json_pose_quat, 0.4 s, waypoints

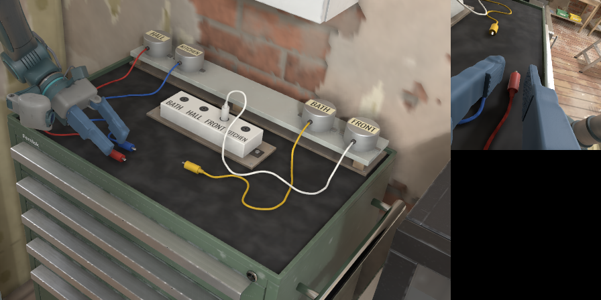R 539 116 36, -1 -92 -39, -100 2 0, 30. Base. Camera -123 -586 753, 67 44 -60, 60 -80 8
{"arm": {"position": [0.539, 0.116, 0.036], "rotation": [0.392, 0.584, -0.596, 0.388], "gripper": 0.030}, "base": [0.000, 0.000, 0.000]}

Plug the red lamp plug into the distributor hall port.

{"arm": {"position": [0.538, 0.114, 0.018], "rotation": [0.396, 0.578, -0.602, 0.383], "gripper": 0.029}}
